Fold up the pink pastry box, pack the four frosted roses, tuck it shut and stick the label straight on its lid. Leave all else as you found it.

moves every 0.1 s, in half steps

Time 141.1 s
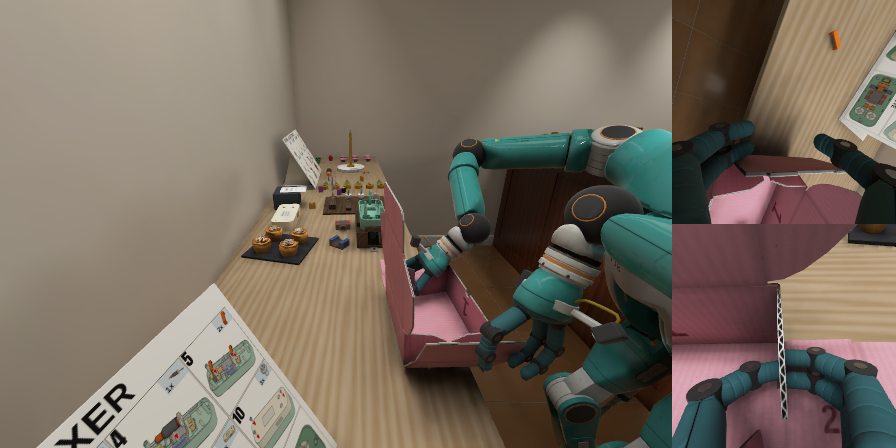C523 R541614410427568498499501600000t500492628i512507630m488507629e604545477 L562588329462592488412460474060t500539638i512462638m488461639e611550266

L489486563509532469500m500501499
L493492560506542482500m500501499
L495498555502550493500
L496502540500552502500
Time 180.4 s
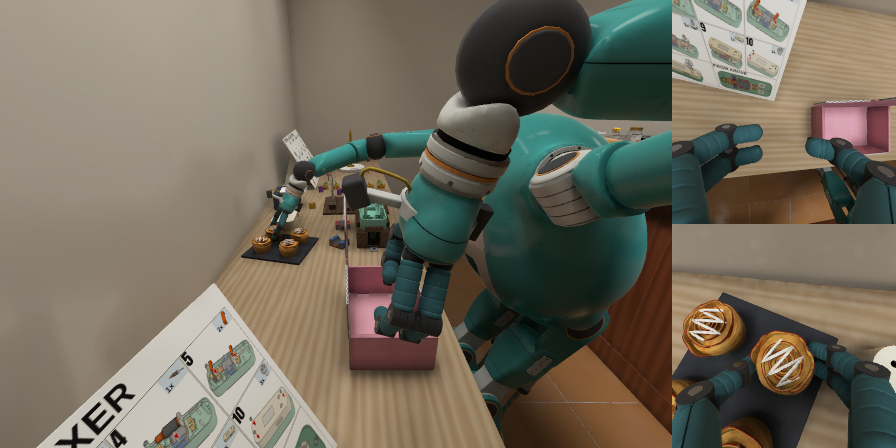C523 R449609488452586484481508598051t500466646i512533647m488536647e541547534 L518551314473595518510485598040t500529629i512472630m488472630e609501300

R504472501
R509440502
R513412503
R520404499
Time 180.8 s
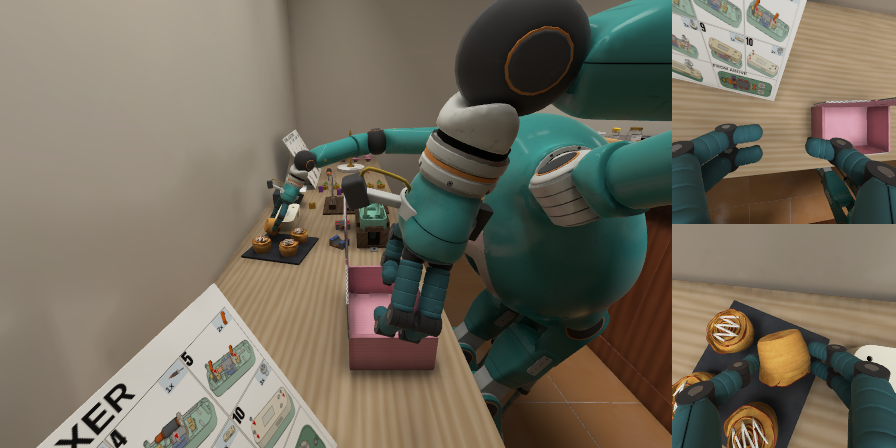C523 R451598489452586484481508598051t500466646i512533647m488536647e542541537 L518551314473595518510484598040t500529629i512472630m488472630e609501300

R538416486500502500500
R560440470500504500500
R583466452500506500500
R600488437500506500500t500501500
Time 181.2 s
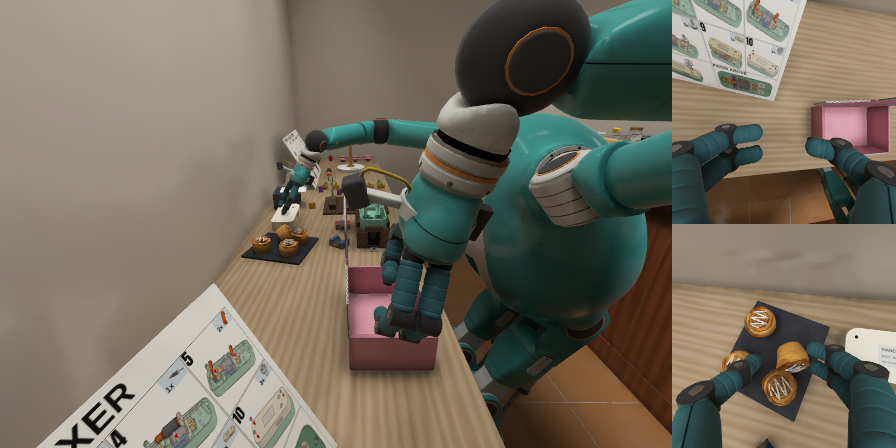C523 R463584483451586486484508598050t500467646i512532647m488536647e546533542 L518551314473595518510484598040t500529629i512472630m488472630e609501300

R610498429500508498500e508482508
R590500442500506498500
R544500472
hold
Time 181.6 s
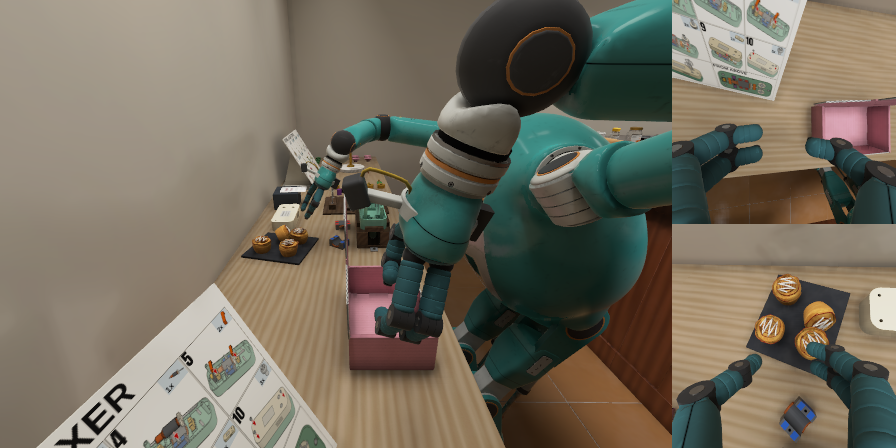C523 R481584471450586488488507599049t500468646i512532647m488536647e547531543 L518551314473595518510484598040t500529629i512472630m488472630e609501300

hold
R460510506500484500500t500493500i500506500m500502499
R422518510500470500500t500488500i500511500m500507499
R404524512500464500500
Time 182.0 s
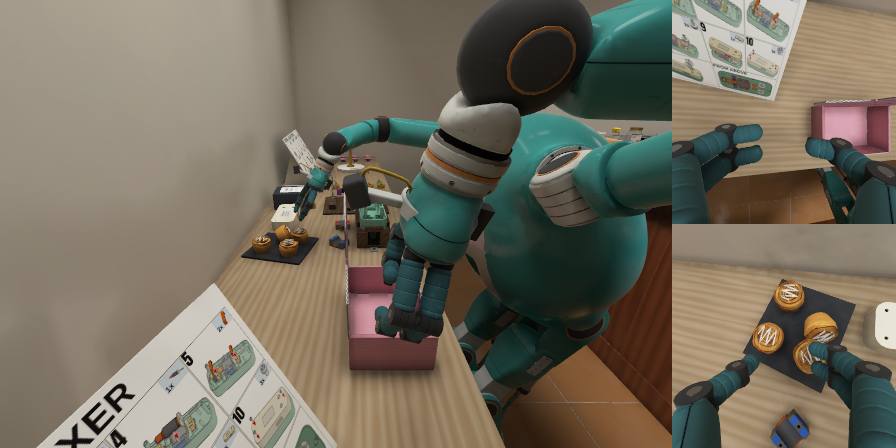C523 R472586473453586482477507597058t500462646i512536647m488538647e546533542 L519551314473595518510485598040t500529629i512472630m488472630e609501300

R404524512500462500500m500505500
R404524512500462500500
R410520513500466500500
R444514508500478502500
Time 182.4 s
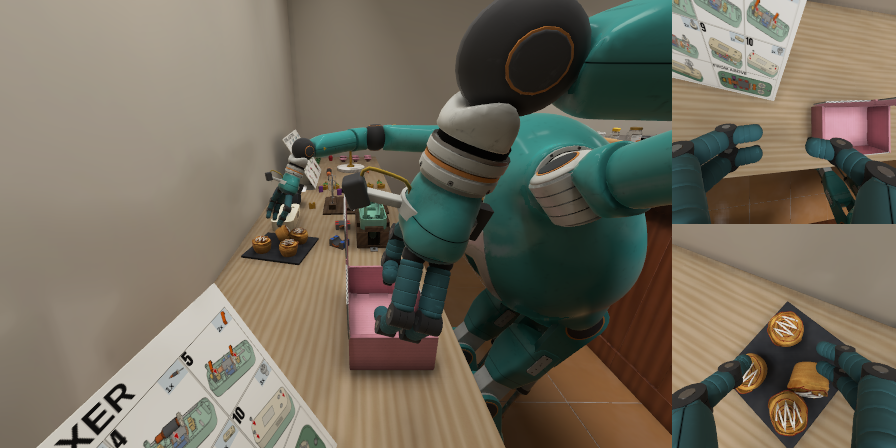C523 R452591475460587470452508587069t500456646i512542647m488543647e539539532 L518551314473595518510485598040t500529629i512472630m488472630e609501300

hold
R499500502
hold
R498504500
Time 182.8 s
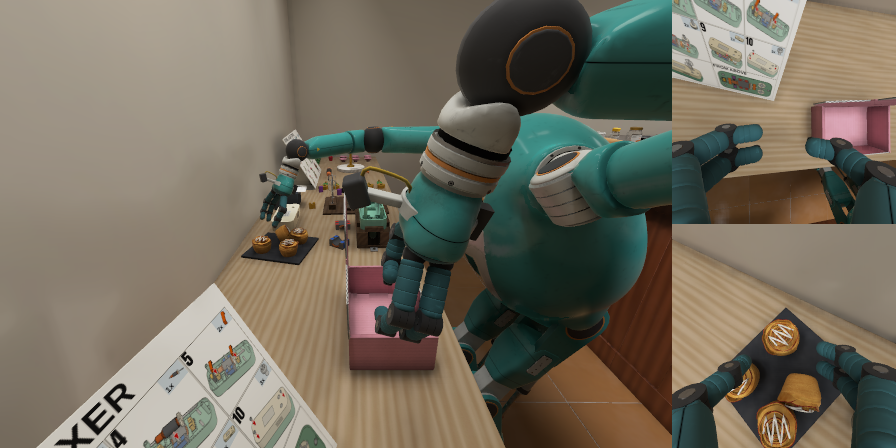C523 R450591475460586469449508586069t500456646i512542647m488543647e538540531 L518551314473595518510485598040t500529629i512472630m488472630e609501300

R492522492
R486540485
R483548482
R483544482
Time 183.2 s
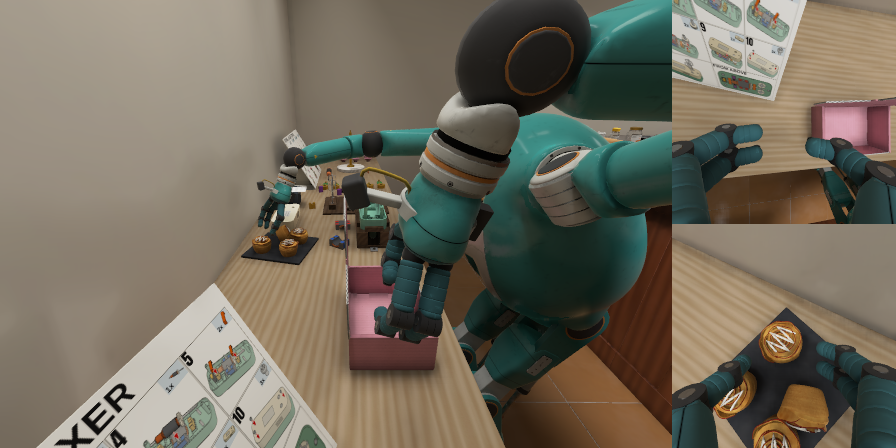C523 R447598472460586469449508586070t500456646i512542647m488543647e536544527 L518551314473595518510485598040t500529629i512472630m488472630e609501300

R483542484
R482538486
R482538488
R484534487
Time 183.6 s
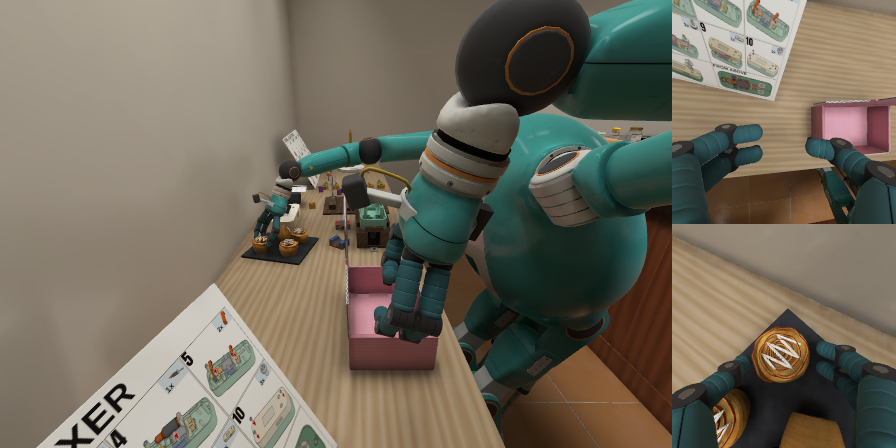C523 R444607469460586469449508586070t500456646i512542647m488543647e534549520 L518551314473595518510485598040t500529629i512472630m488472630e609501300

R492520492
hold
hold
R500498500
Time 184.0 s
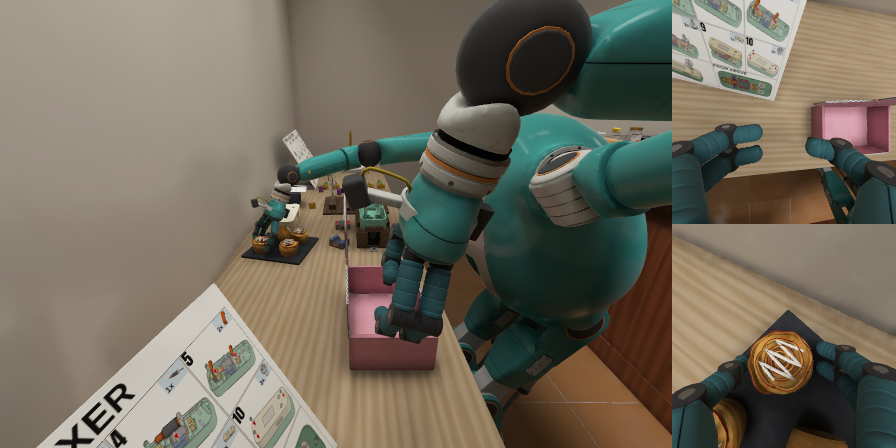C523 R443609468460586469449507586070t500456646i512542647m488543646e533550518 L518551314473595518510485598040t500529629i512472630m488472630e609501300

R500494500
hold
R500494500
hold
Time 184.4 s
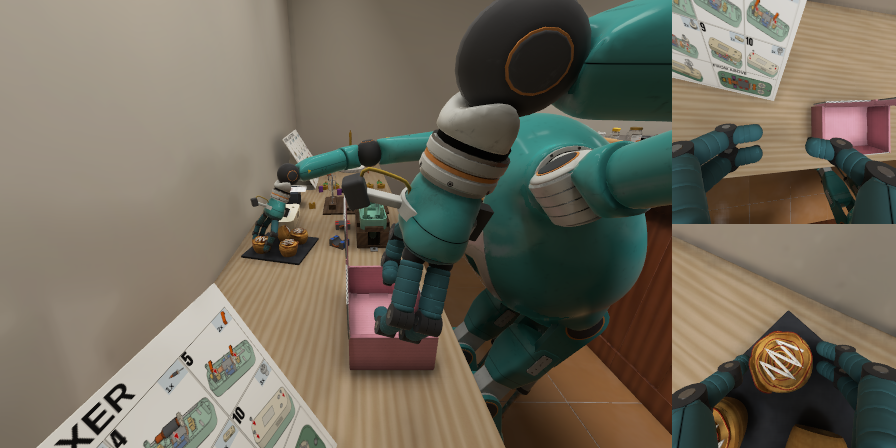C523 R443608468460586469449507586070t500456646i512542647m488543647e533550518 L518551314473595518510484598040t500529629i512472630m488472630e609501300

hold
Rt500509500i500493500m500493500
hold
Rt500509500i500493500m500493500
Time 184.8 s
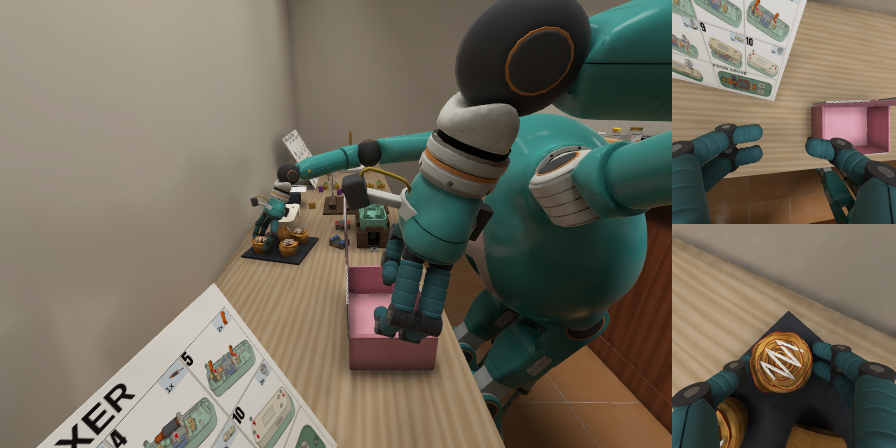C523 R443608468460586469449507586057t500463646i512537647m488538647e533549518 L518551314473595518510485598040t500529629i512472630m488472630e609501300

Rt500506500i500494500m500494500
Ri500495500m500494500
Rm500494500
hold
hold
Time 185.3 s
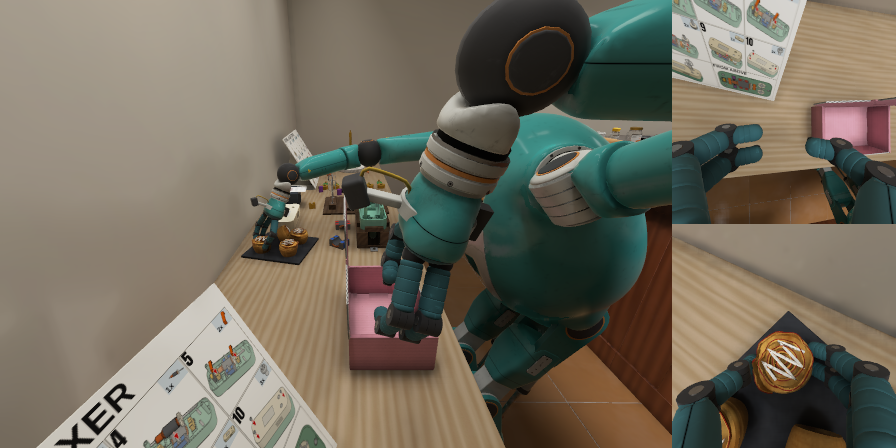C523 R443608468460586469449507586049t500466646i512532647m488532647e533549518 L518551314473595518510485598040t500529629i512472630m488472630e609501300

hold
R502474501
R505442505
R508414508
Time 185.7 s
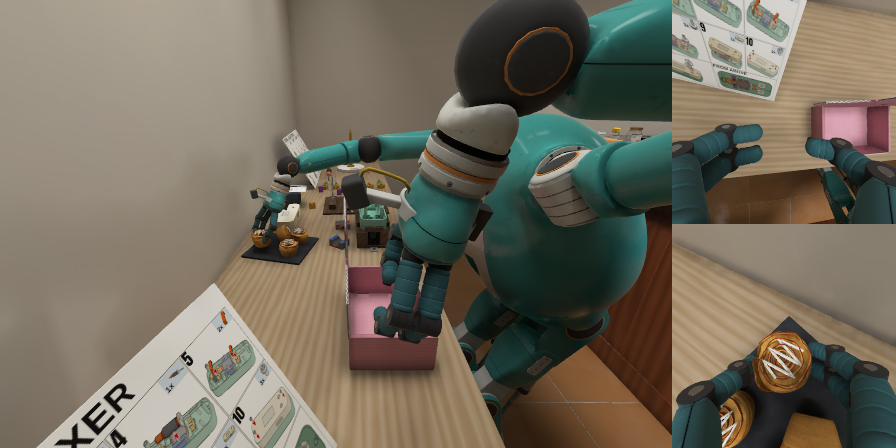C523 R443600469460586469449507586048t500467646i512532647m488531647e533546520 L518551314473595518510484598040t500529629i512472630m488472630e609501300

R515408511
R529412507500502500500
R546426503500506498500
R571450496500510498500
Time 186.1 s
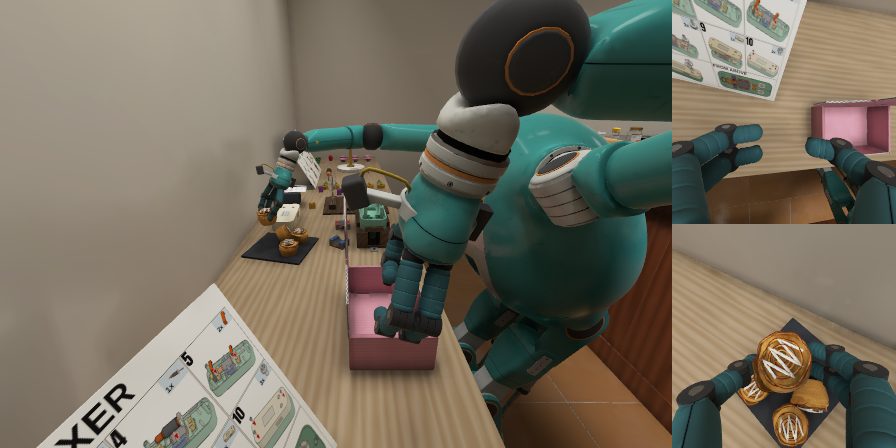C523 R451583470459586470452508587048t500467646i512532647m488531647e536537528 L518551314473595518510484598040t500529629i512472630m488472630e609501300

R595470490500512500500e539466562
R614490487500514500500e545470563
R624498483500516498500
R627500480500518498500
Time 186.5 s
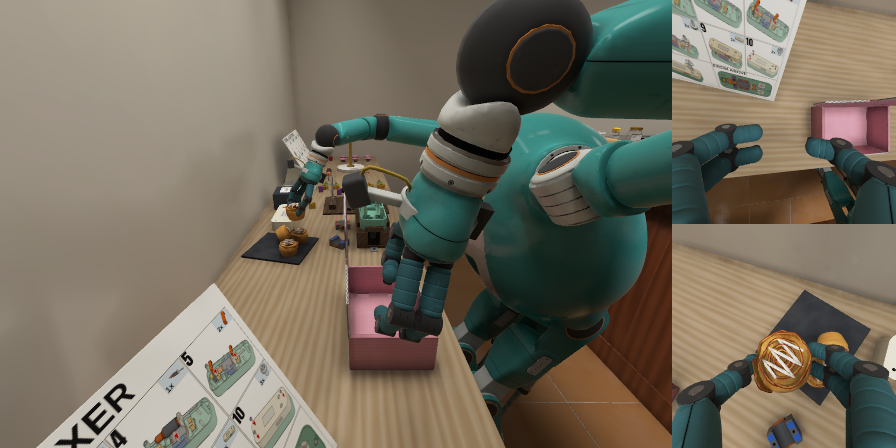C523 R476580467456586475462507592048t500467646i512532647m488531647e545530541 L518551314473595518510484598040t500529629i512472630m488472630e609501300

R627504480500520498500
R623502471500520498500
R617502458500522498500
R609502443500526498500e467492461
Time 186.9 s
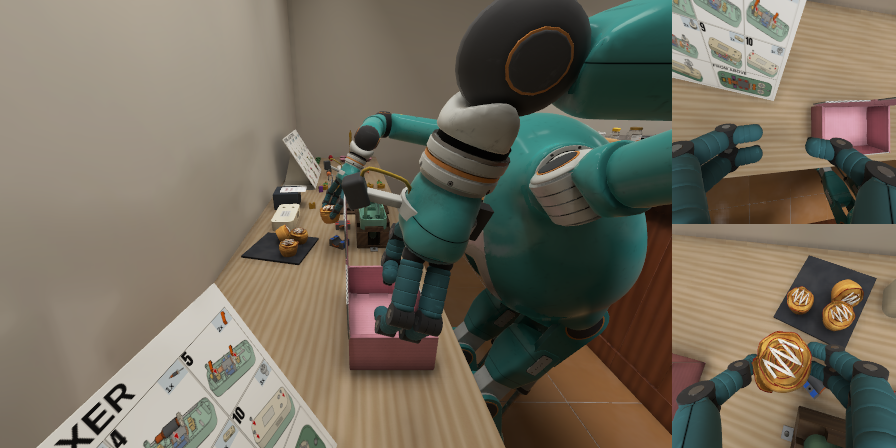C523 R502580460452586482478508597048t500467646i512532647m488531647e548528544 L518551315473595518510484598040t500529629i512472630m488472630e609501300

R604500430500528498500e445492431
R595500420500526498500e432496402
R589500413500524498500
R577500404500518500500
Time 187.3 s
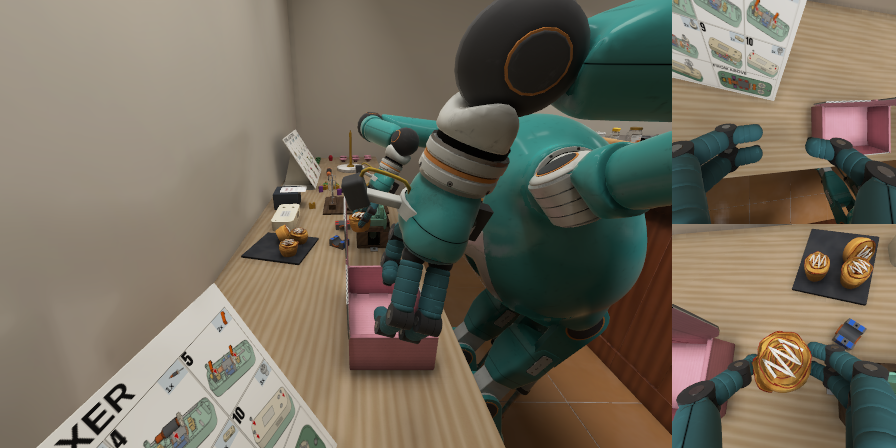C523 R520580445450586490495508600048t500467646i512532647m488531647e535527524 L518551314473595518510485598040t500529629i512472630m488472630e609501300

R564502395
R543506386500504498500
R525510380
R511514380
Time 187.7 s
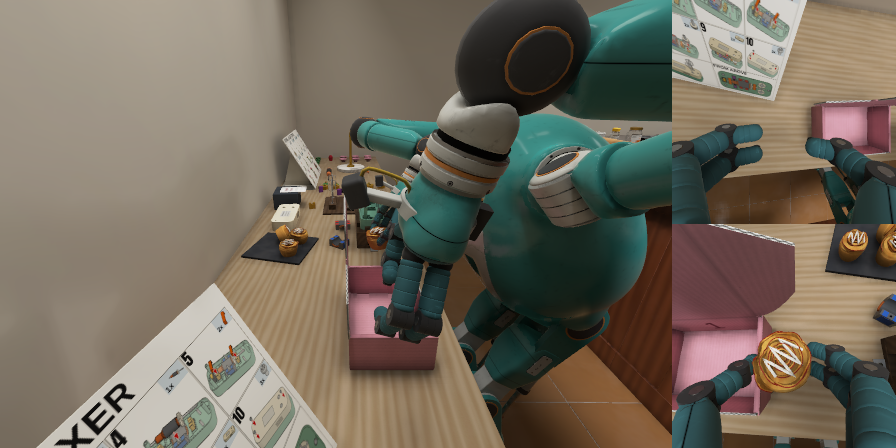C523 R531582418450586493499508600048t500467646i512532647m488531647e527529493 L518551314473595518510485598040t500529629i512472630m488472630e609501300

R501516382e506504385
R492516387500498500500
R484516390
R481518395
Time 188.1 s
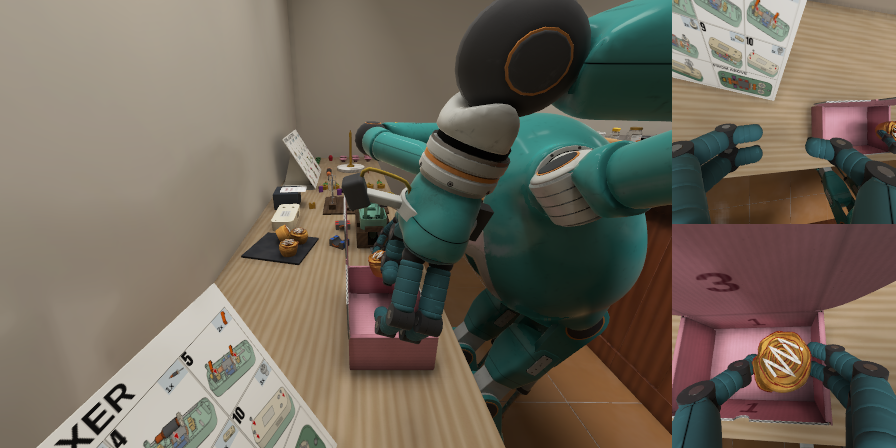C523 R529586393450586494499507600048t500467646i512532647m488531647e530530469 L518551314473595518510485598040t500529629i512472630m488472630e609501300

R478514398
R478514398
R480514406
R487508441
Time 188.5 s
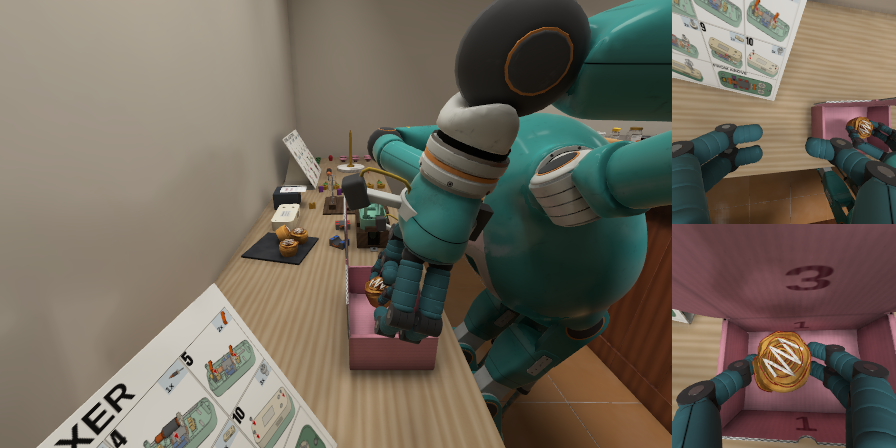C523 R525589373450587494499507600048t500467646i512532647m488531647e537532451 L518551314473595518510485598040t500529629i512472630m488472630e609501300

hold
R496498499
hold
hold
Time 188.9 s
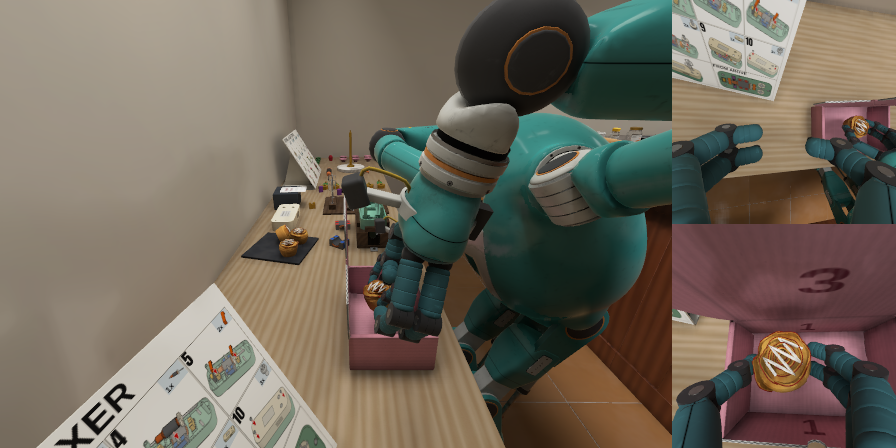C523 R524589372450586493499507600048t500467646i512532647m488531647e538532449 L518551315473595518510485598040t500529629i512472630m488472630e609501300

R502532500
R502564500
R496572499
R485562498
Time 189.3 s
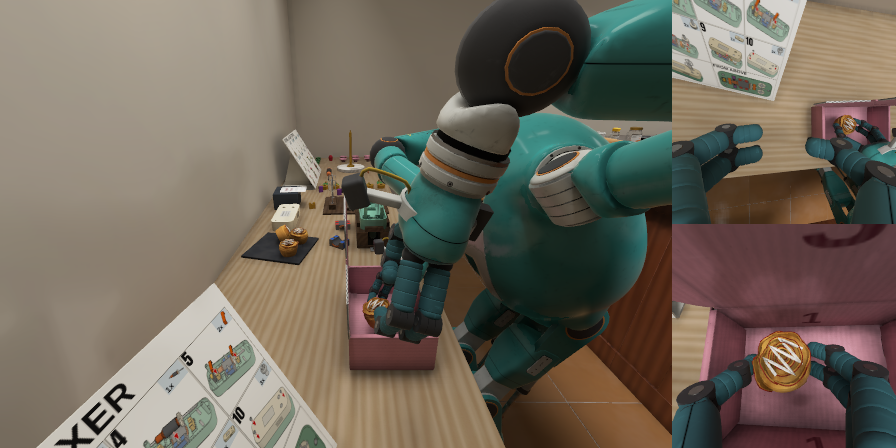C523 R524599372450586493499507600048t500467646i512532647m488531647e538538449 L518551314473595518510485598040t500529629i512472630m488472630e609501300

R477554498
R474542496
R481524497
hold
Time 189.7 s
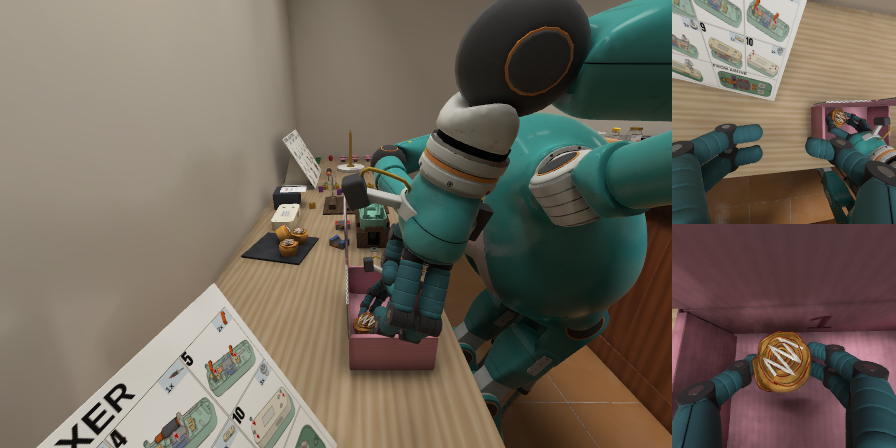C523 R519609371450586493499507600048t500467646i512532647m488531647e539543448 L518551314473595518510485598040t500529629i512472630m488472630e609501300

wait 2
R500500500
R500504500
R500508500
R500510500
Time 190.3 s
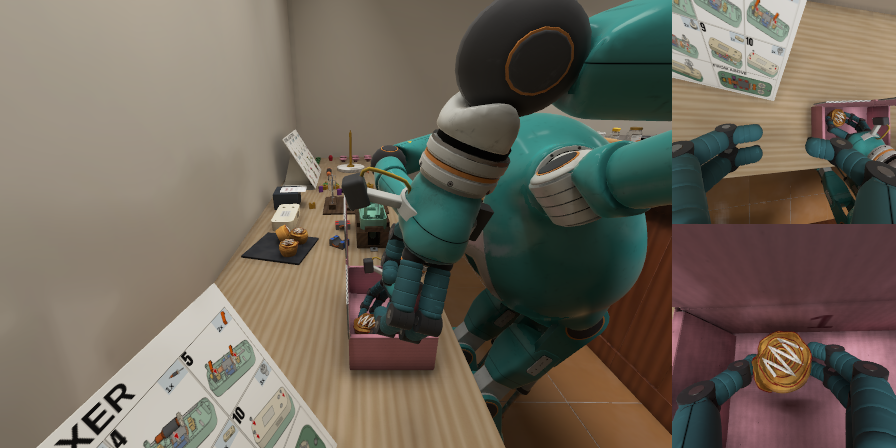C523 R519609371450586493498507600048t500467646i512532647m488531647e539544448 L518551314473595518510485598040t500529629i512472630m488472630e609501300

R500510500
R500512500
R500510500
R500500500
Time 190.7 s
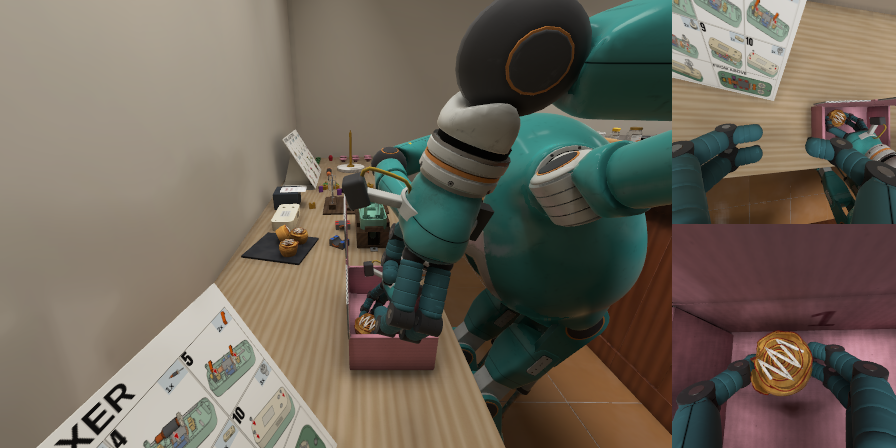C523 R519611371450586493499507600047t500467646i512532647m488531647e539545448 L518551314473595518510485598040t500529629i512472630m488472630e609501300

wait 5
Rt500499500i500501500m500502500
Rt500491500i500508500m500511500
R500500500500502500500t500490499m500512500
Rm500512500
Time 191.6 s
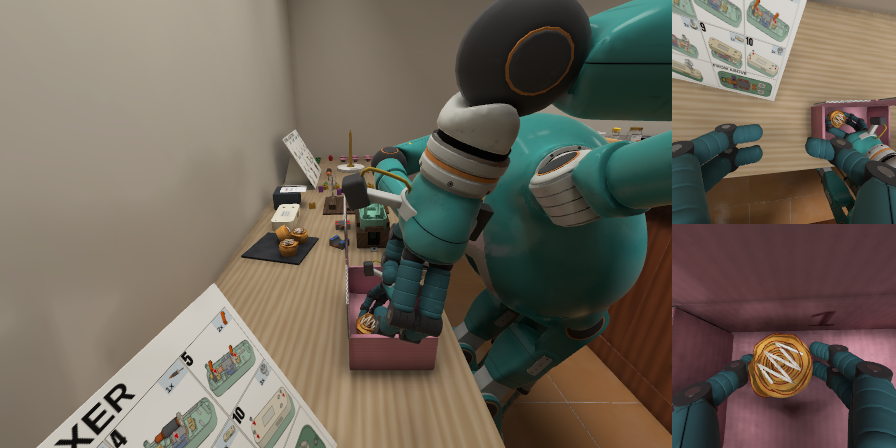C523 R519611371450586493499507600059t500460646i512537647m488537647e539545448 L518551314473595518510485598040t500529629i512472630m488472630e609501300

Rt500498500m500509500
Rt500501500m500507500
hold
R500498500m500503500
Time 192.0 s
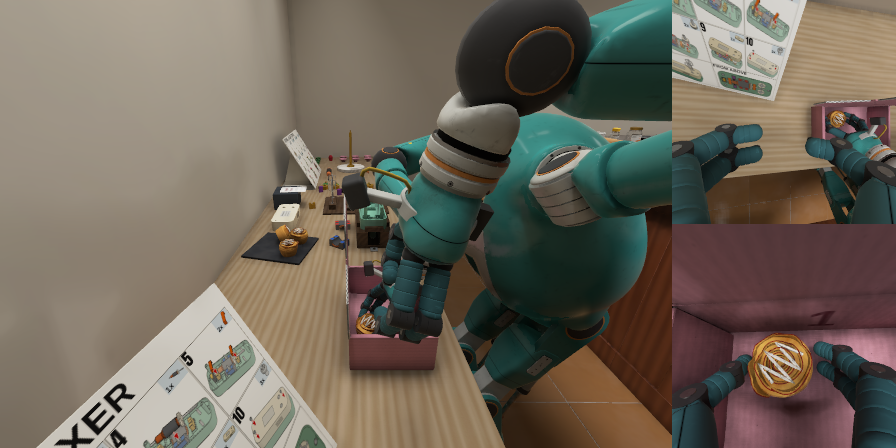C523 R519611371450586493499507600066t500458645i512539647m488544646e539545448 L518551314473595518510485598040t500529629i512472630m488472630e609501300

R502496501
R502496501m500498500
Rm500496500
Rm500495500
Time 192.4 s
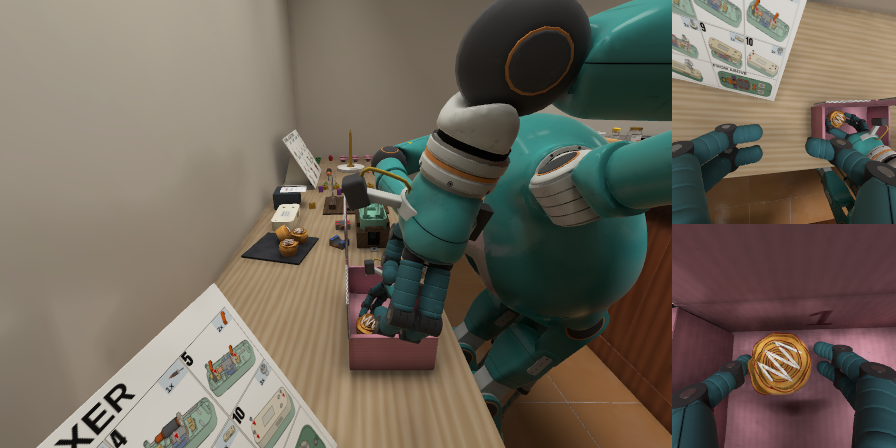C523 R520610371450586493499507600065t500459645i512539647m488543646e539544448 L518551314473595518510485598040t500529629i512472630m488472630e609501300

hold
R500498500
R511478501
R528452503
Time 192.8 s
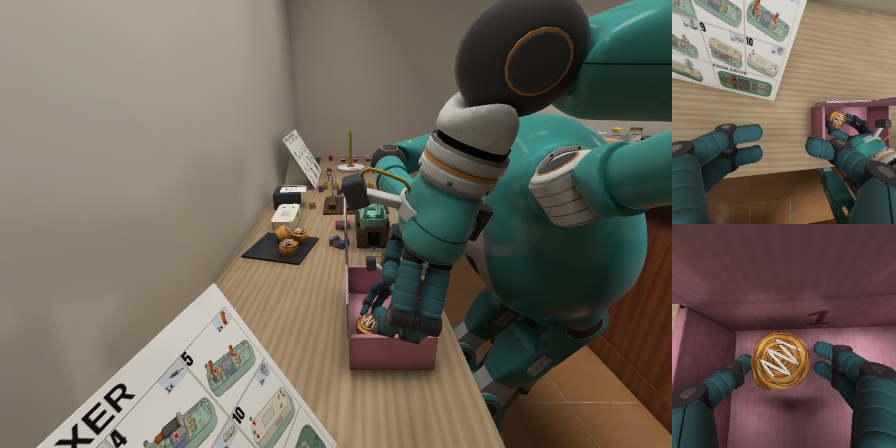C523 R521607371450586493499508600064t500459645i512539647m488540646e539543448 L518551314473595518510484598040t500529629i512472630m488472630e609501300

R530428505
R524414506
R520420530504502499500
R520438561508506500500
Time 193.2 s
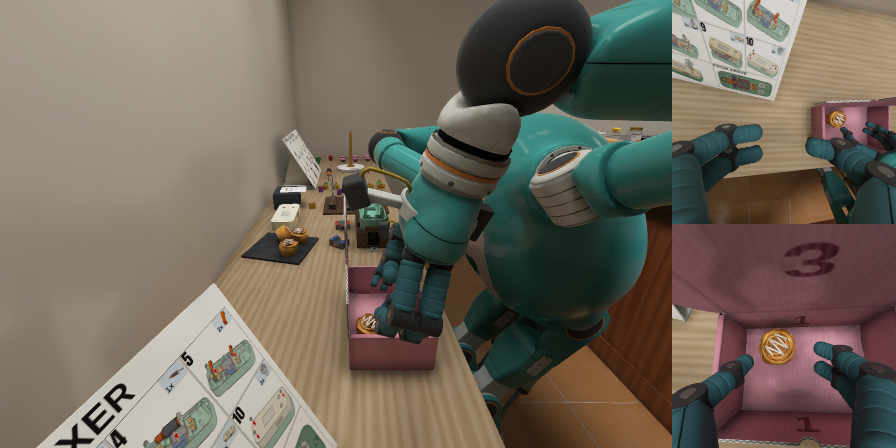C523 R527590376450586495500506600064t500459645i512539647m488540646e537534450 L518551314473595518510484598040t500529629i512472630m488472630e609501300

R521458592512508499500
R522474612514508498500e475460564
R522482625514512498500e482438567
R520484627514518498500e490422567
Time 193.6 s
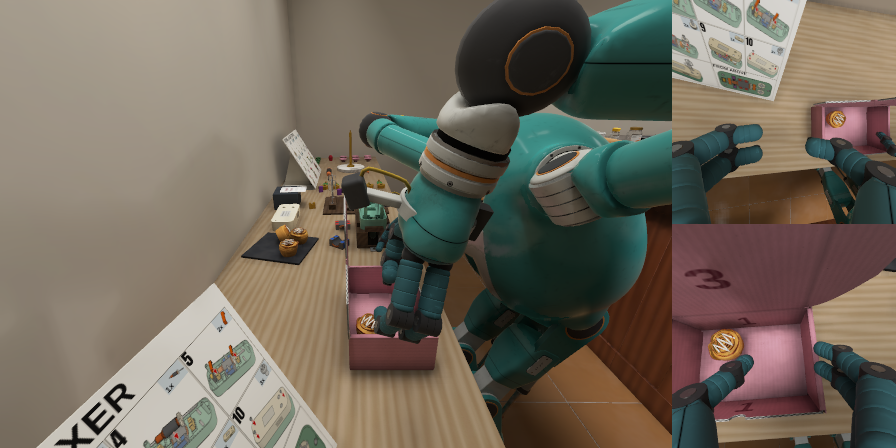C523 R532584401450586506508497600064t500459645i512539647m488540646e532524463 L518551314473595518510484598040t500529629i512472630m488472630e609501300

R514482628512526497500e497422569
R504484627508534498500e496450573
R489486625504542499500e500450582
R475494622501548498500e503462586
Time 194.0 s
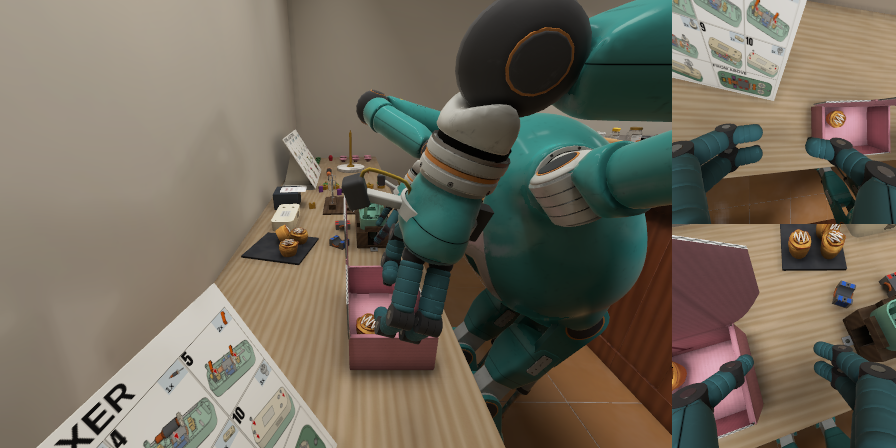C523 R531580428454586522533494594064t500459645i512539647m488540646e531510480 L518551314473595518510484598040t500529629i512472630m488472630e609501300

R454494611501552498500e502482588
R435500601501550498500e501500586
R413502588502544500500
R400502575502538500500
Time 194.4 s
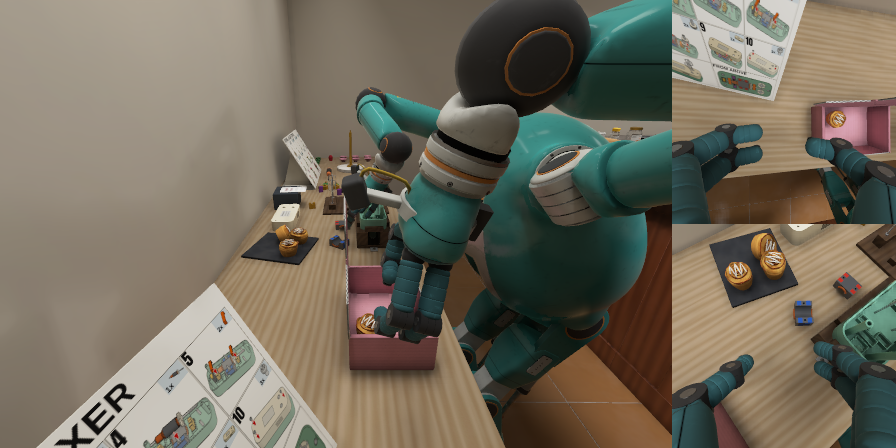C523 R516580449466587537564493577064t500459645i512539647m488540646e532509498 L518551314473595518510484598040t500529629i512472630m488472630e609501300

R393506556502534500500
R388512539500528502500
R386522515500520502500
R385530492500516502500
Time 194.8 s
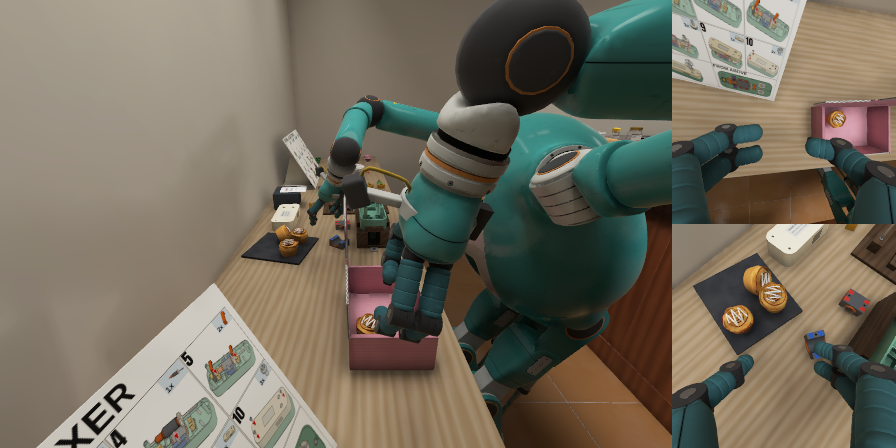C523 R491583457474587543578492562064t500459645i512539647m488540646e531514501 L518551314473595518510485598040t500529629i512472630m488472630e609501300

R388534475500512502500
R395536469500508502500
R417530474500504502500
R459516484
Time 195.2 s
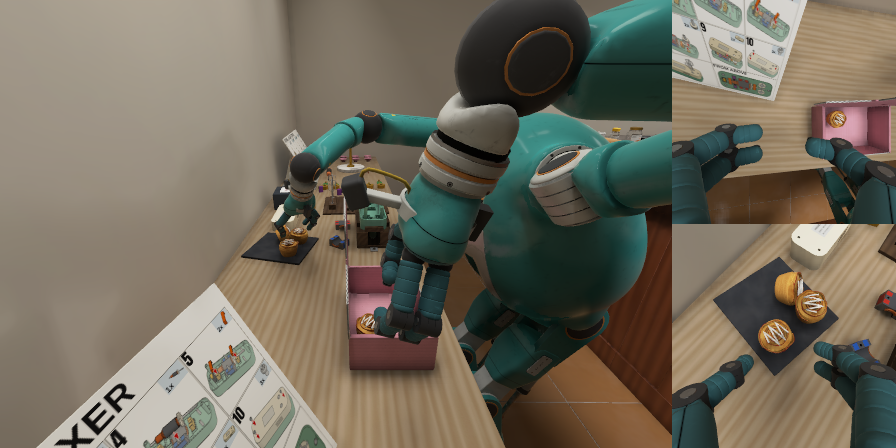C523 R472590452478586545582491557064t500459645i512539647m488540646e528524486 L518551314473595518510485598040t500529629i512472630m488472630e609501300

hold
hold
hold
R500500498
hold
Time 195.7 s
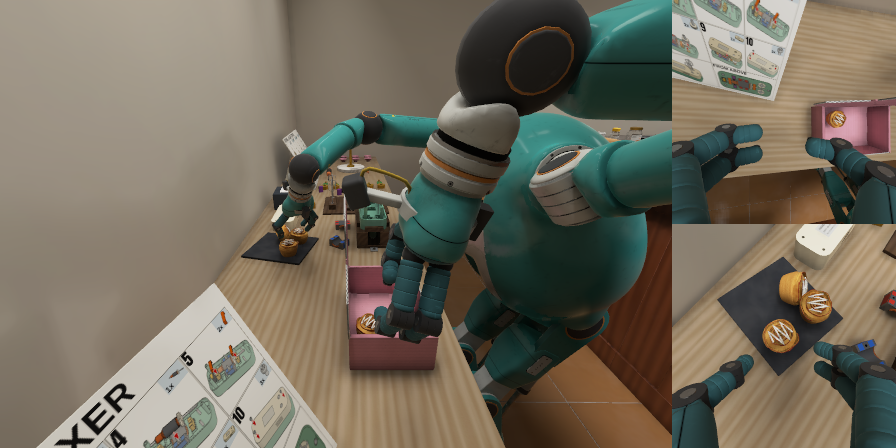C523 R472590451476586545581492558064t500459645i512539647m488540646e528525485 L518551314473595518510484598040t500529629i512472630m488472630e609501300

R500500498
hold
R500500498
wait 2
R492520508t500497500i500504500m500503500
R484542519
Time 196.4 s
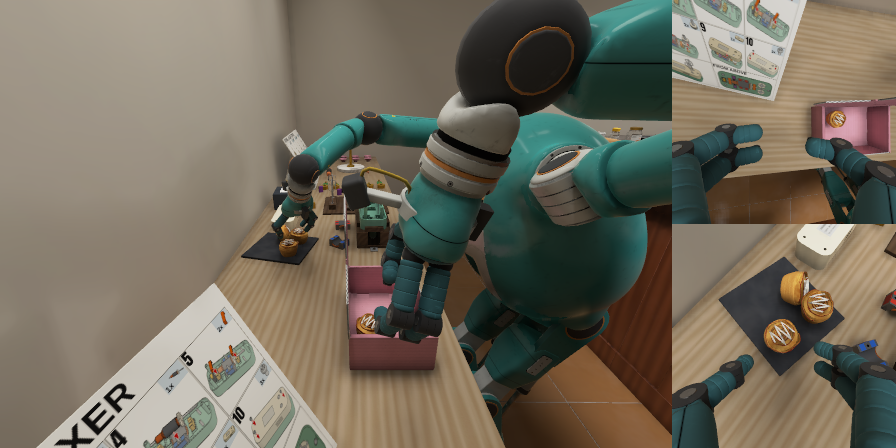C523 R471591452476586545581493558065t500458645i512540647m488540646e528526485 L518551314473595518510484598040t500529629i512472630m488472630e609501300

R482550525i500503500
R483544523t500499500
R487542522
R488540519
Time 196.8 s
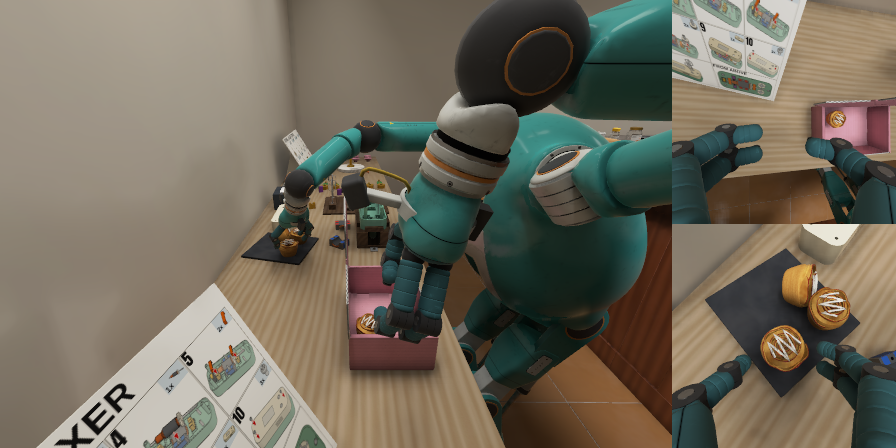C523 R467601457476586545581492558070t500456645i512543647m488543646e527532486 L518551314473595518510484598040t500529629i512472630m488472630e609501300

R488538519
R490534517
R495522512
hold
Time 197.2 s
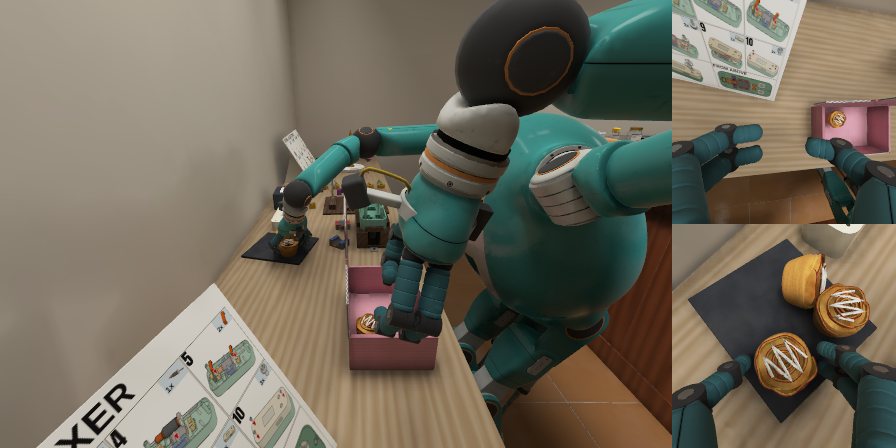C523 R465608460476586545581492558070t500456645i512543647m488543646e527536487 L518551314473595518510485598040t500529629i512472630m488472630e609501300

hold
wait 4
R500500502
hold
hold
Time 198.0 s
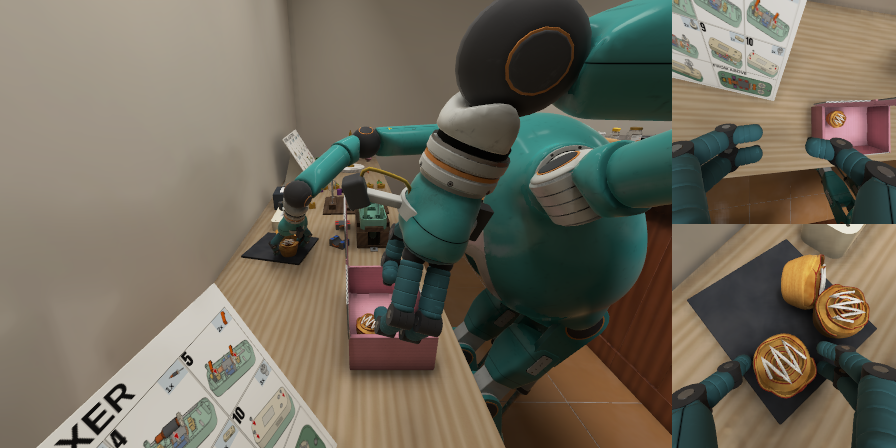C523 R465608461476586545581492558070t500456645i512543647m488543646e527536487 L518551314473595518510485598040t500529629i512472630m488472630e609501300

hold
Rt500509500i500493500m500493500
hold
Rt500509500i500493500
Rt500507500i500494500m500494500
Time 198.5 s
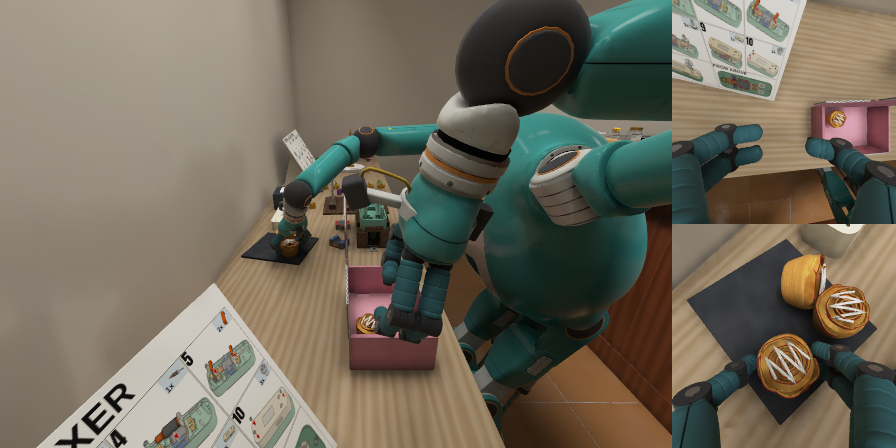C523 R465608461476586545581492558055t500465645i512536647m488537646e527536487 L518551314473595518510484598040t500529629i512472630m488472630e609501300

Rt500506500i500494500m500495500
Rt500504500i500494500m500495500
Rm500495500
Rm500495500
Rm500495500
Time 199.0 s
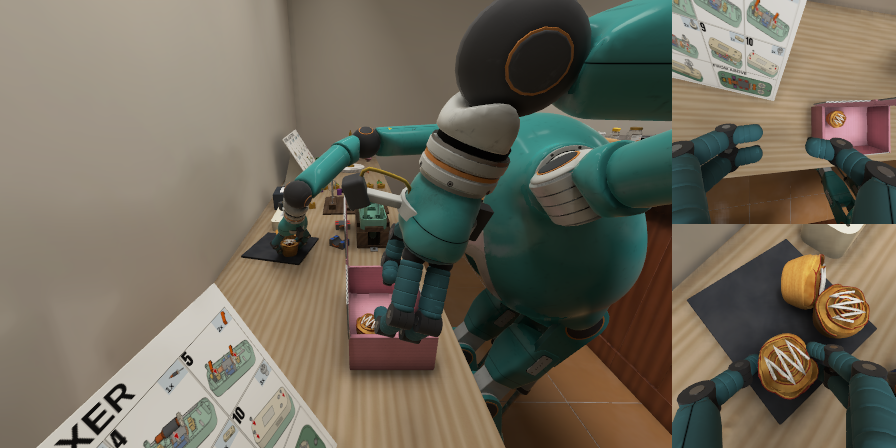C523 R465608461476586545581492558046t500468646i512531647m488531647e527536487 L518551314473595518510485598040t500529629i512472630m488472630e609501300

hold
hold
R503472495
R504442493
R506416490
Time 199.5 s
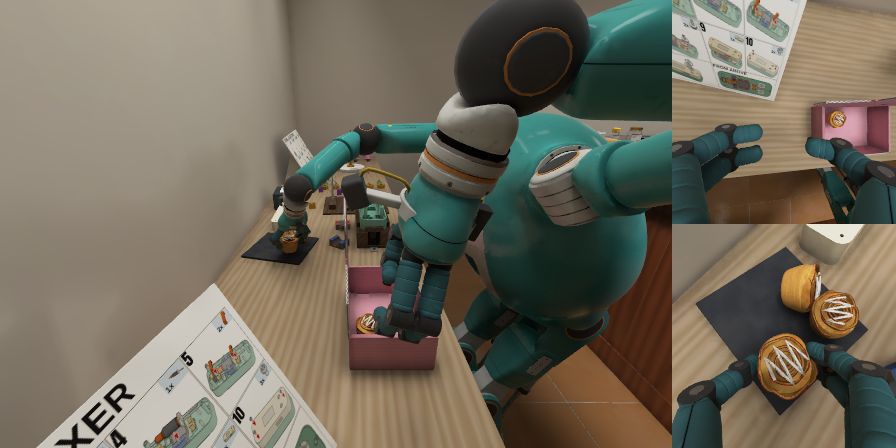C523 R466602460476586545581493558045t500468646i512530647m488530647e527532488 L518551314473595518510484598040t500529629i512472630m488472630e609501300

R510406489
R522410488
R539426492500498500500
R567450497500496500500e512444540
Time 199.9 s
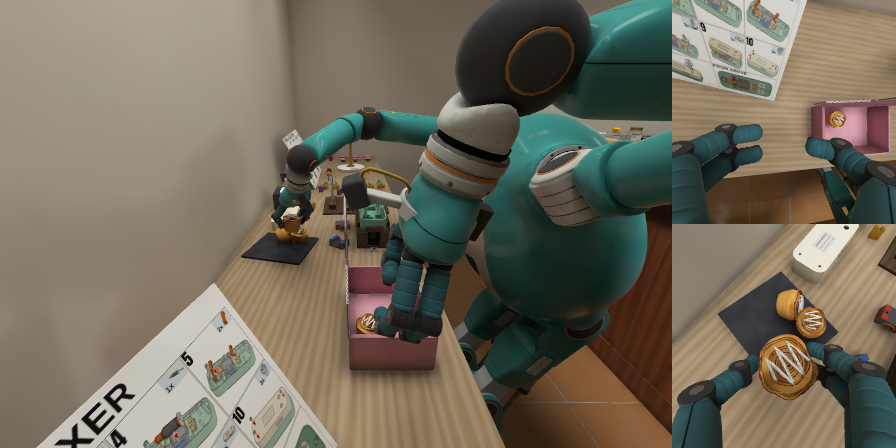C523 R471584457476586544581493558045t500468646i512530647m488529647e528521491 L518551314473595518510484598040t500529629i512472630m488472630e609501300

R592468503500494500500e513454552
R610486503500490498500e514466554
R619494496500488498500
R622500483501484498500
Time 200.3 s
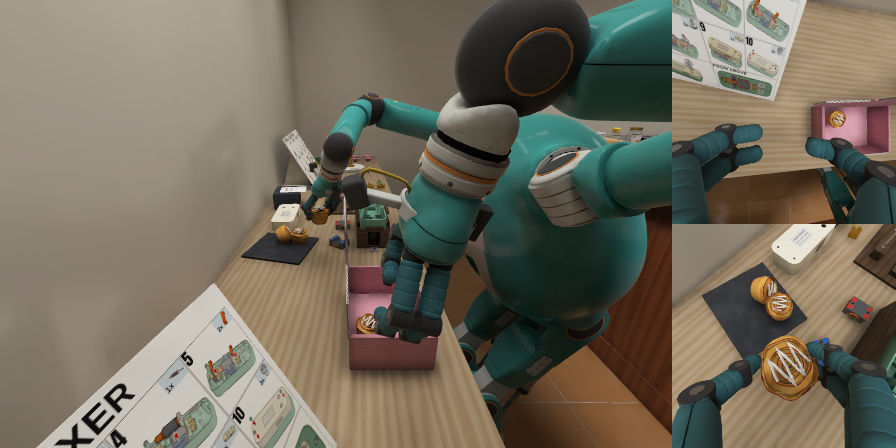C523 R493580457472586542576493564045t500468646i512530647m488529647e531512502 L518552314473595518510484598040t500529629i512472630m488472630e609501300

R618498468500478500500
R613500450500472498500
R606500438500468498500
R594500424500462498500
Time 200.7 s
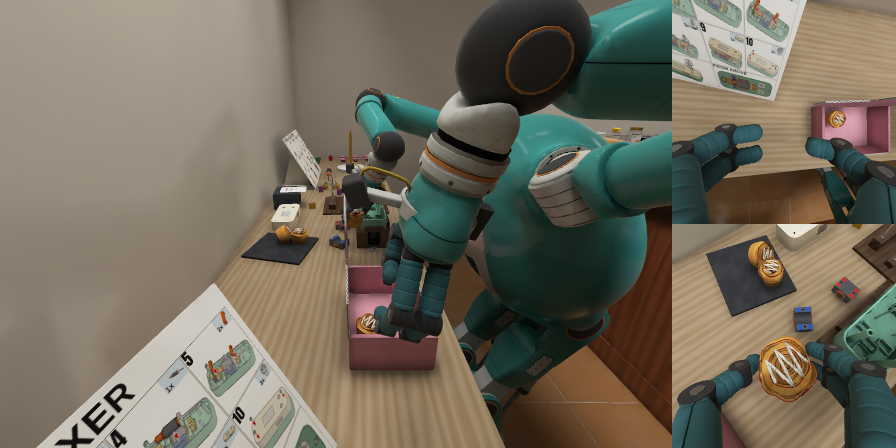C523 R518579448464586536562493579045t500468646i512530647m488529647e532509498 L518551314473595518510485598040t500529629i512472630m488472630e609501300

R581502413501458498500e499488422
R562504402500454498500
R543506392500452500500
R523512387500456500500
